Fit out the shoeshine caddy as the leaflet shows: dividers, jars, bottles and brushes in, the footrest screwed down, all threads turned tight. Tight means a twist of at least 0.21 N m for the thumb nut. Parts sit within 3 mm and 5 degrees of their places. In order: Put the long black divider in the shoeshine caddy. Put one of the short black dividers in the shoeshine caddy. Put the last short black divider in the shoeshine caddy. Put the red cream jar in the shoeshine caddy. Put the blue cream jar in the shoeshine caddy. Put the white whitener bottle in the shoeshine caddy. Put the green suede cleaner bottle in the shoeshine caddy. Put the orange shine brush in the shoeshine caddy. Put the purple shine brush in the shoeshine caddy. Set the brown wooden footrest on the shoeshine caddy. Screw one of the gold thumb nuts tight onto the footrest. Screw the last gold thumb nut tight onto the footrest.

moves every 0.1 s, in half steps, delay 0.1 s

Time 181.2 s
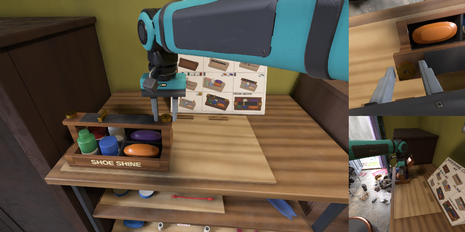C534 R493574356501600500400500494041

R502496498500352500500
R501496496500352500500
R502496497500352500500
R500498497499362501500
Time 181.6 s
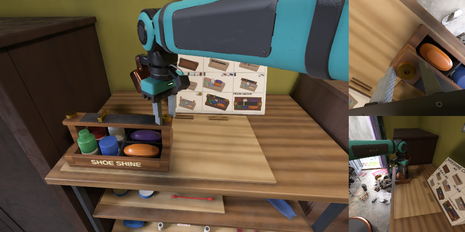C534 R493574356501600500446501416041

R502498499498388501500
R501498497500420500460
R502496498500454500500
hold
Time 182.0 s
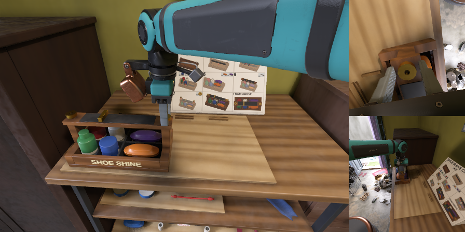C534 R493574356501600500497500400041

hold
hold
hold
hold
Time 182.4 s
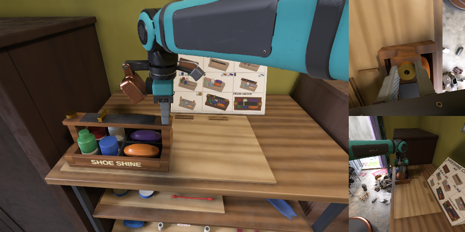C534 R493574356501600500500500400027

hold
R500498498500514500500
R500498498500554500500
R500498498502596500500
R500498498502624502500
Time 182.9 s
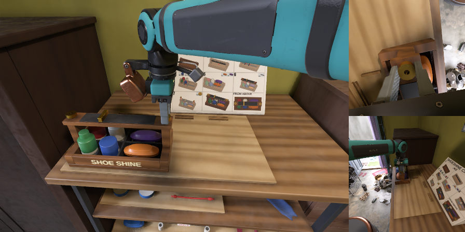C534 R493574356501600500476500403027

R501498498502636501500
R501498497503640501500
R500498497501642502500
R501498499501642501500
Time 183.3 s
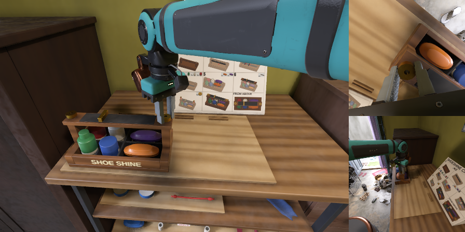C534 R493574356500600500415500448027

R501498498502642501500
R501498498502642501500
R500498498502642500500
R500498498502642500500
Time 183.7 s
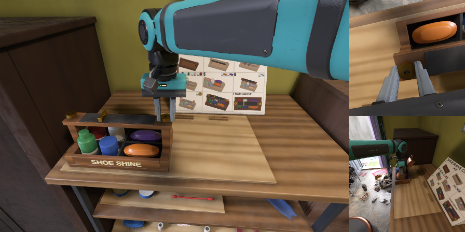C534 R493574356500600500403500525027

R501498498502642499500
R501498497500642500500
R500498497500642500500
R500498497500636500500
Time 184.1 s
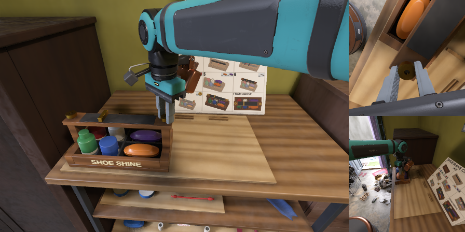C534 R493574356500600500451500587027

R501498498500622500500
R501498498500606500500
R500498498500590500500
R500498498500570500500
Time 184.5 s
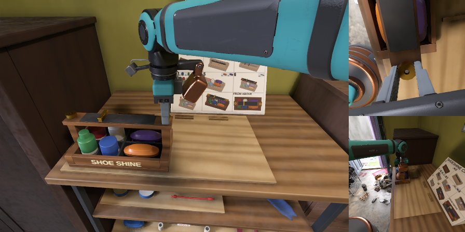C534 R493574356500600500512500599027

hold
R502498498500522500500
hold
hold
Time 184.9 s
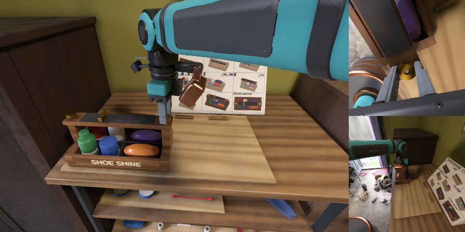C534 R493574356500600500529500596027

hold
R501498498500504500514
hold
hold
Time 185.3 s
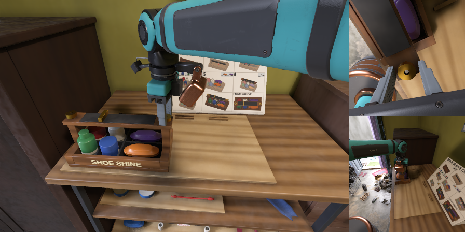C534 R493574356500600500530500595041

hold
R501492497
R501474497
R503450495
R509426482
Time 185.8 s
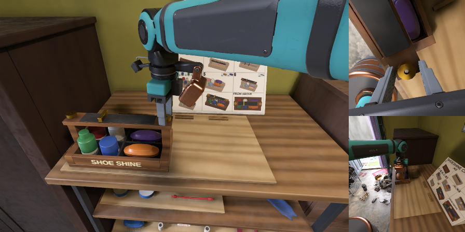C534 R493573356500600500531500595041

R519412467500500500539
R532410441
R543418425
R543434425
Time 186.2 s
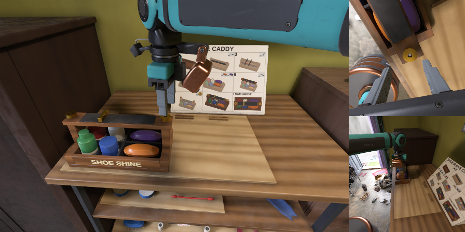C534 R496559351500600500531500595075

R537450438
R523470461500500500500
hold
hold
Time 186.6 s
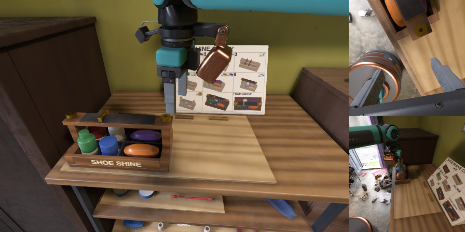C534 R501552342500600500531500595080

hold
hold
hold
hold
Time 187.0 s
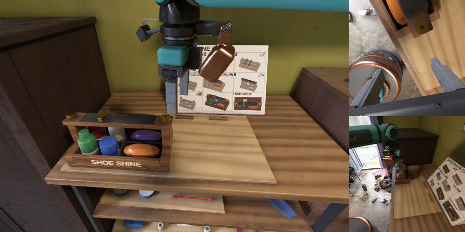C534 R502552341500600500531500595080

hold
hold
hold
hold
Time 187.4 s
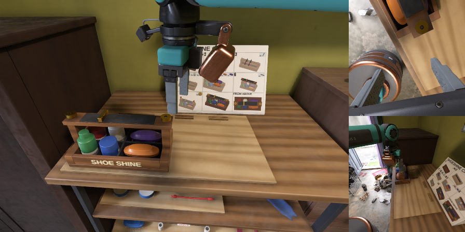C534 R502552341500600500531500595080

done
